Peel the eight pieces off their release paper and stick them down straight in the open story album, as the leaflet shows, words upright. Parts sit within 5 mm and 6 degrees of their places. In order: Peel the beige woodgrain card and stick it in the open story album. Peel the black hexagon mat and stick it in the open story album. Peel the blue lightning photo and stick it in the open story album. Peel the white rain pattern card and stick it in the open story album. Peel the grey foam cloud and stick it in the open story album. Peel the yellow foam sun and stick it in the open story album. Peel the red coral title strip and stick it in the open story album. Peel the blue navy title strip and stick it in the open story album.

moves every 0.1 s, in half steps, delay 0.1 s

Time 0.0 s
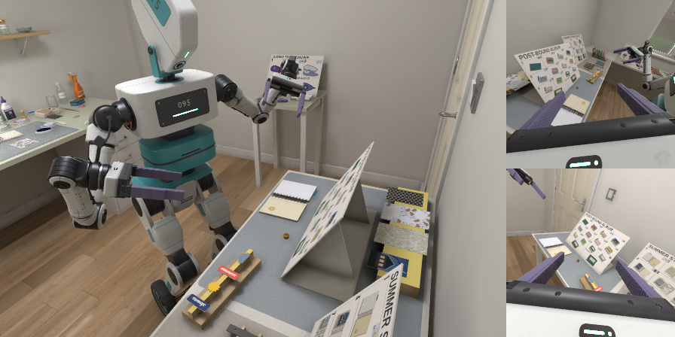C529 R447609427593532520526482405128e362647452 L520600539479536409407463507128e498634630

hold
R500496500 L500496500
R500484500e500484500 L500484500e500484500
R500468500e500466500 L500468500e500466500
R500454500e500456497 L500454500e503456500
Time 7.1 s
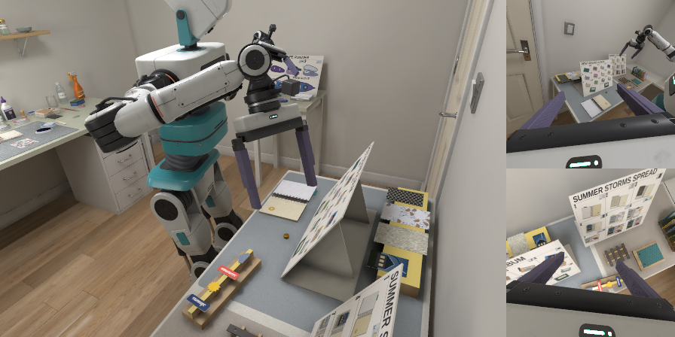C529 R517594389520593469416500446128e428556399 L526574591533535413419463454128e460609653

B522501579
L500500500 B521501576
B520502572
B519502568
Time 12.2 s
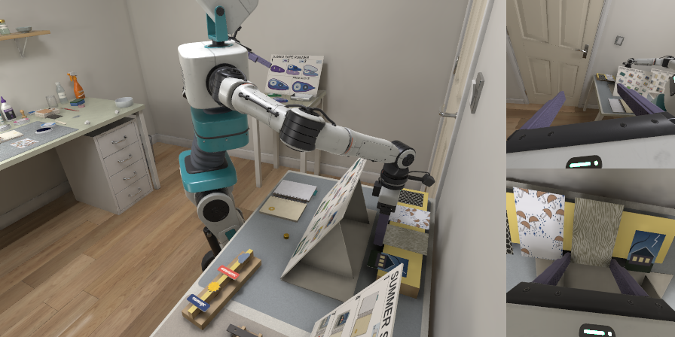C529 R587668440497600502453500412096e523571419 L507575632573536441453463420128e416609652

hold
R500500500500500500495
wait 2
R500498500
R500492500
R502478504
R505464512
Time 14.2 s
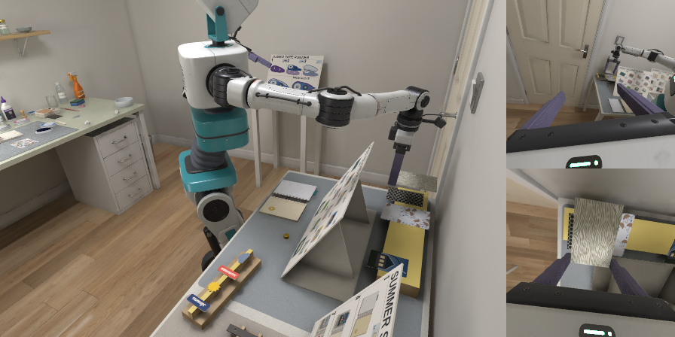C529 R610643484494600503454500411096e547568447 L507574632573536441453463420128e416609652

R470486592e511494525
R445492585
R426498571502498501500
R416502560503498503500
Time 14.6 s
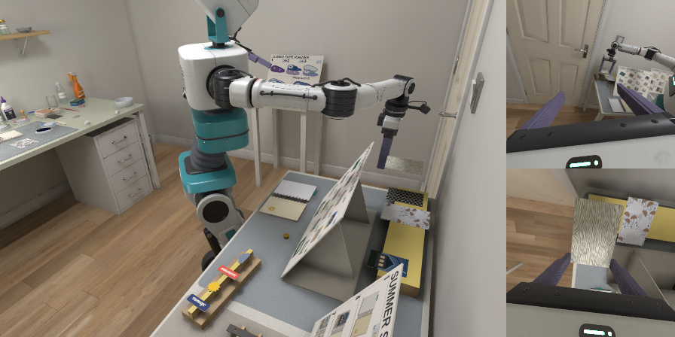C529 R604640504494600503454500411096e551567454 L507575632573536441453463420128e416610653

R411510554
R408510554502500504500
R405510552
R407512550502500504500
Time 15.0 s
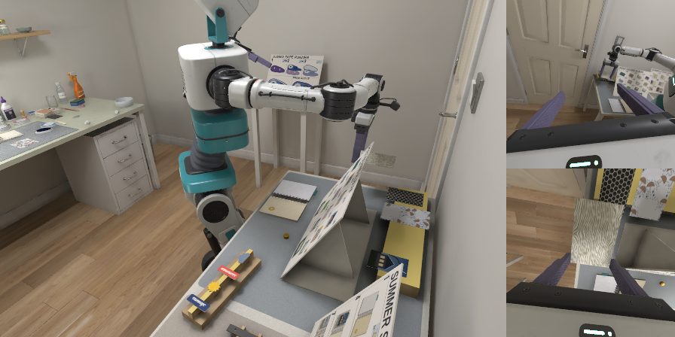C529 R586641517493600504454500411096e550567451 L507574632573535441453463420128e416610653

R405514543
R403516536502498504500
R401520525
R399524515502500504500
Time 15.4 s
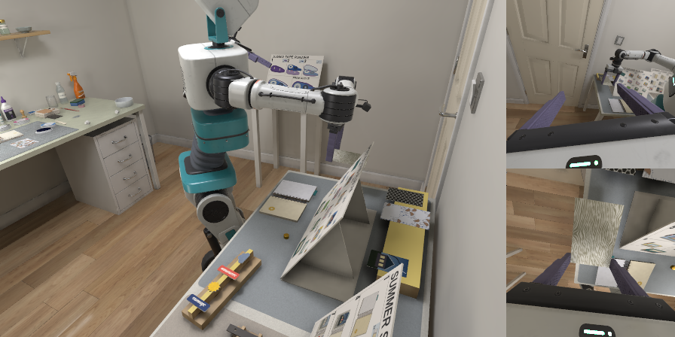C529 R565644526492600505455501411096e549569451 L507575632573536441453463420128e416610653

R400528505
R399530497
R401532488500498503500e492514488
R403534485
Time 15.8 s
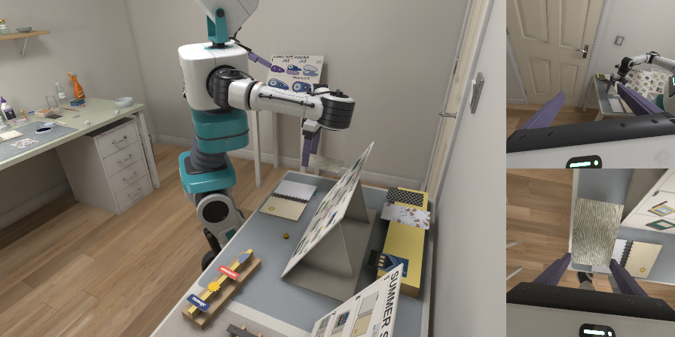C529 R543650528491599506454501411096e548573450 L507575632573535441453463420128e416610653

R410538483500500503500
R422538485
R445532491502500501500
R465526495
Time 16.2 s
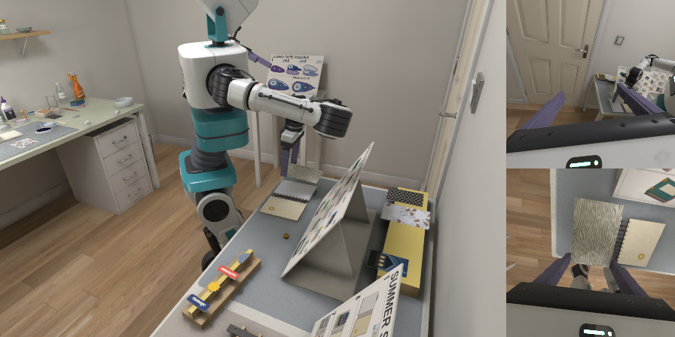C529 R523658525489599506455500411096e546579448 L507575632573536441453463420128e416609652

R484516497
hold
hold
hold
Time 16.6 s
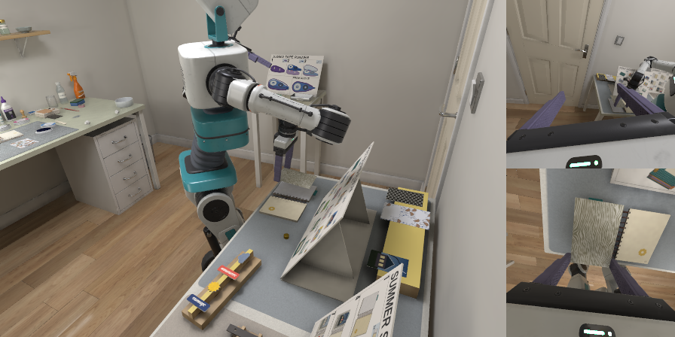C529 R519661524489599506455501411096e546582448 L507575632573536441453463420128e416609652

hold
R500520497499500502500
R498540496
R497546497
R498540499e498514506
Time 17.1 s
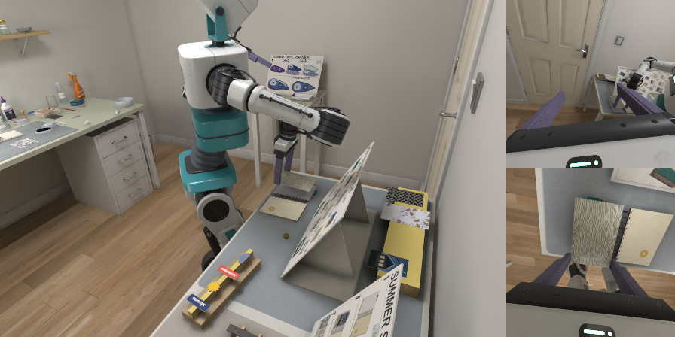C529 R519665524488599506455500411096e545584449 L507575632573536441453463420128e416609652

R497530500
R500520500500498500510
R500510500500498500506
hold
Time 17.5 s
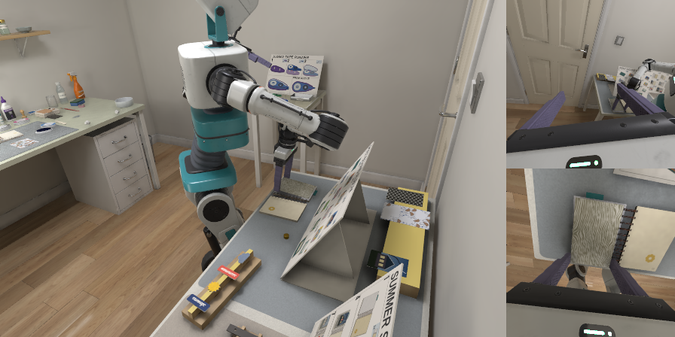C529 R518672524488599506456500410096e545587449 L507575632573536441453463420128e416609652

hold
hold
hold
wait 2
R509498495493500489460
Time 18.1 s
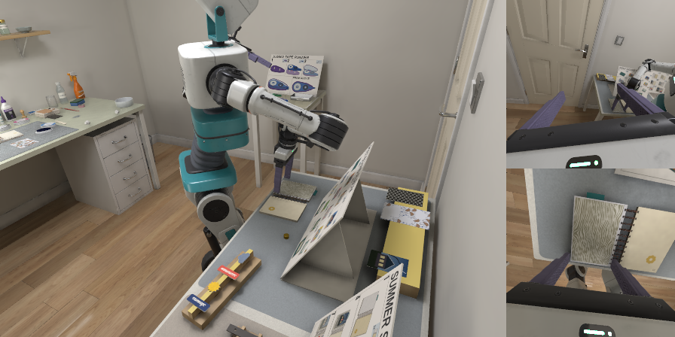C529 R518673524488599506456500410102e545587450 L507575632573536441453463420128e416609652

R518496491489500478460
R519496490488500474461
R522498489488500474500
R522500489486500473500
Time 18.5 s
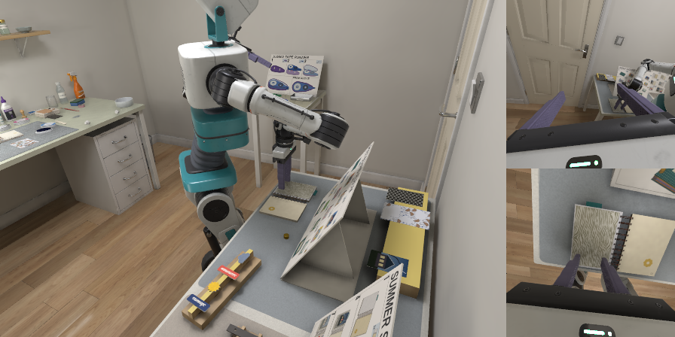C529 R521672522501600499456500410042e546588454 L507575632573536441453463420128e416609652

R522502489486500473500
R520504491488500474500
R519508490488500477500
R511510493492500485500
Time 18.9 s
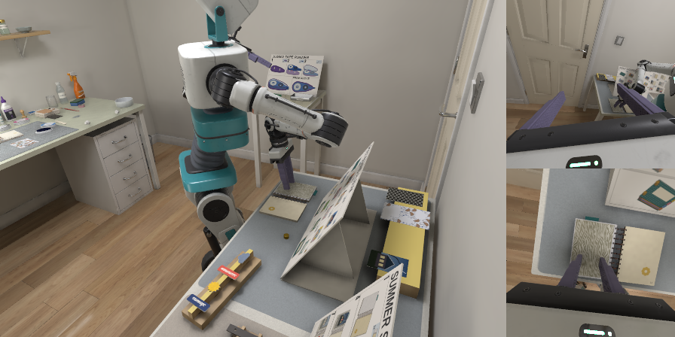C529 R526673520520597490455500410042e548591463 L507575632573536441453463420128e416609652

R504512498e500506518
R501510498
R504504498
R518494491498500496500
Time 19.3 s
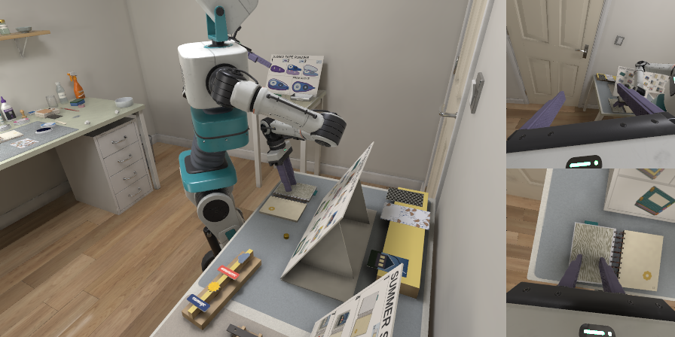C529 R527674519527595486455500410042e548592467 L507574632573535441453463420128e416609652

R538484482496500492500
R557490472496500492500
R566502467496500492500
R545512477497500495500
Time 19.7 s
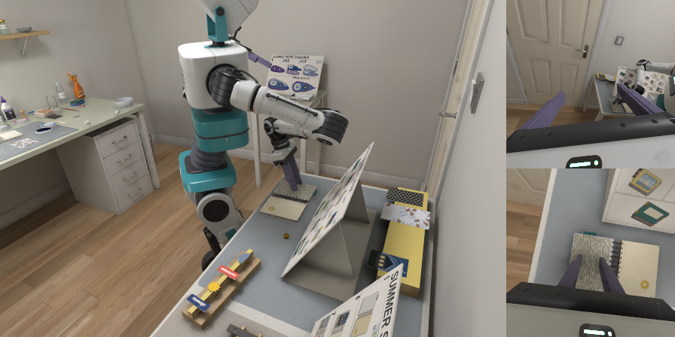C529 R535672515531594484456500410042e549589463 L507575632573535441453463420128e416609652

R516514493
hold
hold
hold
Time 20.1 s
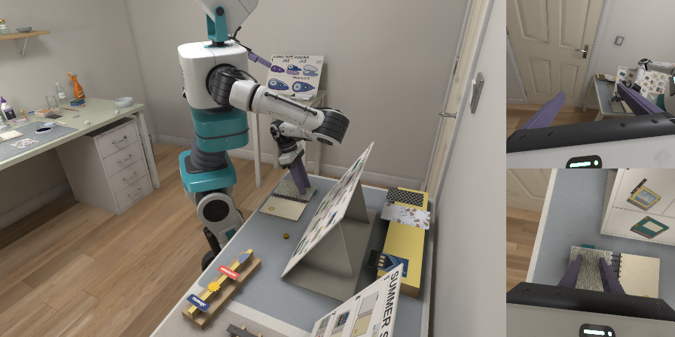C529 R541674512534593483455500410042e548587460 L507574632573535441453463420128e416609652

R500484500e506486499
R505460504502500504540e508470494
R521438512503500505540e509456486
R540430520502500507540
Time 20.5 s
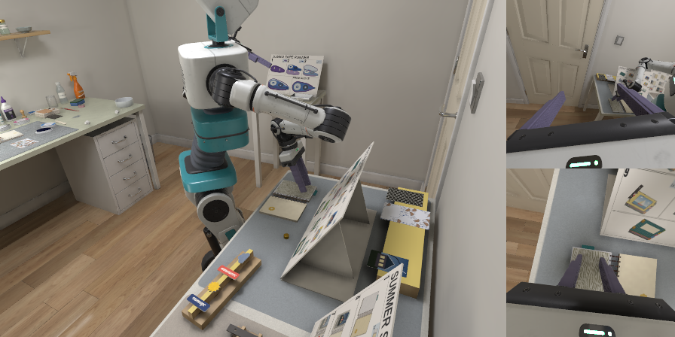C529 R541670513533593483455500410042e549584459 L507575632573536441453463420128e416609652

R561438530504502508540
R576454537505502509540
R585468539505500509526
R589476537505500509500e507476511
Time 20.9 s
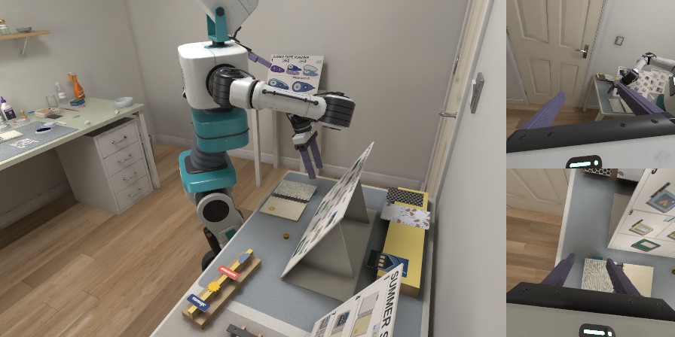C529 R553657519527595486455500411086e551575457 L507574632573535441453463420128e416609652

R594486528505500509500e507478511
R597494518505500509500
R598502501506502508500
R597510487506502508500
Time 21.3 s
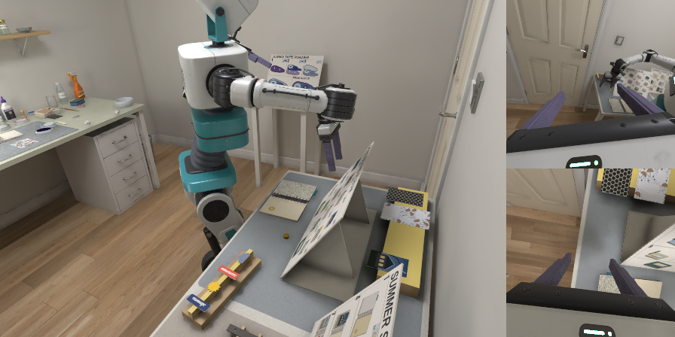C529 R574654525519598489455499411093e552571459 L507575632573536441453463420128e416609652

R591518472506500508500
R587524461506500508500
R583524450506500508500
R577520442505500509500
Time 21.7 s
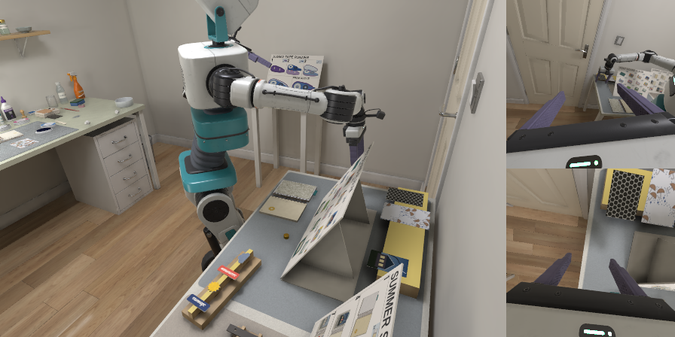C529 R594657519511599494454499411093e552572459 L507574632573536441453463420128e416609652

R569512430504500508500
R561502423505502507500
R546492419505502507500
R533486423503500505500
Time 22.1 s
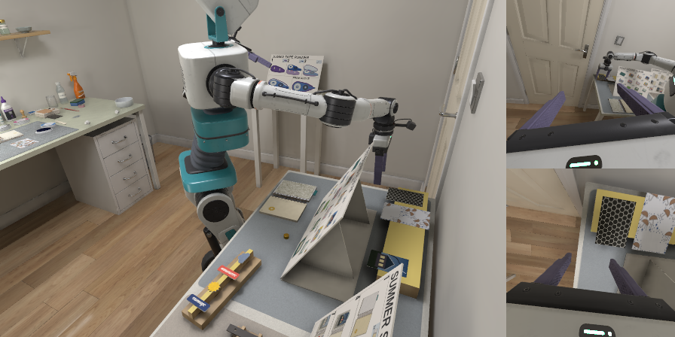C529 R609659505504600498453500412093e551574458 L507575632573536441453463420128e416609652

R518486437502500504500
R510488456
R505492478502500501500
R501496493
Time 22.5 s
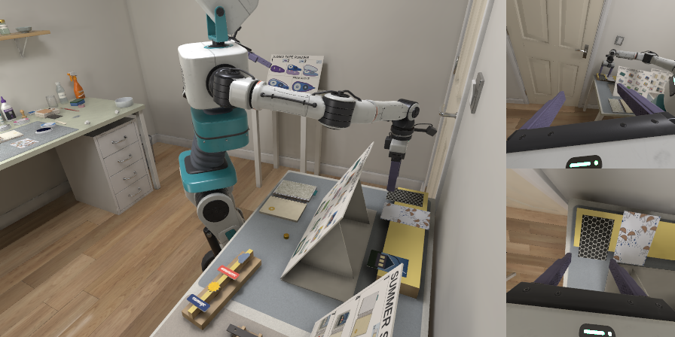C529 R614657491500600500453500412093e550574454 L507574632573535441453463420128e416609652

hold
hold
R499522502498500499500
R496544502
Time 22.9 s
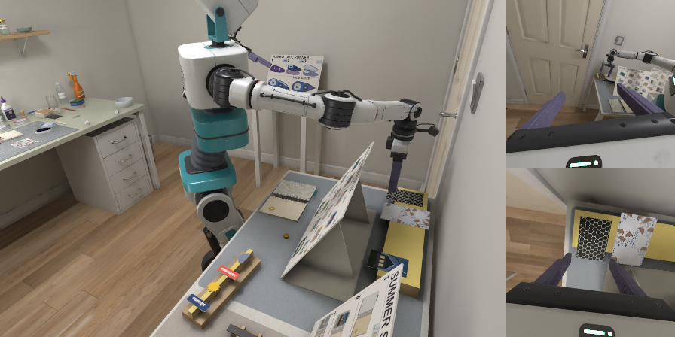C529 R614656490500600501453500412093e550574454 L507575632573535441453463420128e416609652

R496548502
R499540502
R499532502
R500522500
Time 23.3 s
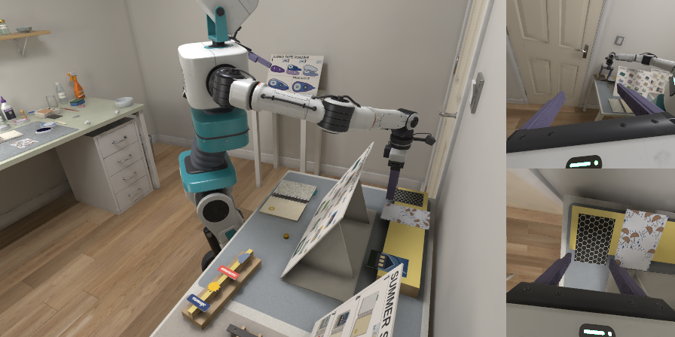C529 R613665490500600500453500412093e550578456 L507574632573536441453463420128e416609652

R498512499
hold
R500498500
hold
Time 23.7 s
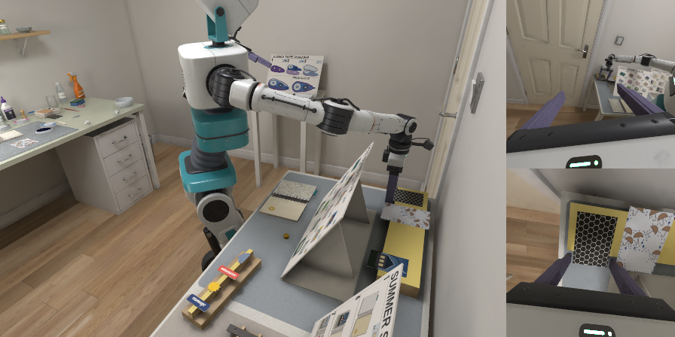C529 R613669490500600500453500412093e550579456 L507574632573536441453463420128e416609652

R500498500500500500485
R500500500
hold
hold
